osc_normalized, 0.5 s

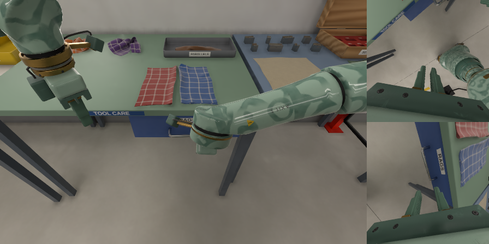R 525 -60 876, 58 -3 -82, 81 -4 58, 32. L 458 218 1016, 0 0 -100, -74 -68 0, 13. Base. Head 0 46. Camera 185 0 1284, 70 0 -72, 0 -100 0

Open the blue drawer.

[0.237, 0.204, -0.315, -0.025, -0.179, 0.073, 0.41, 0.000, 0.000, 0.000, 0.000, 0.000, 0.000, 0.76, 0.000, 0.000, 0.000, 0.000, 0.000]
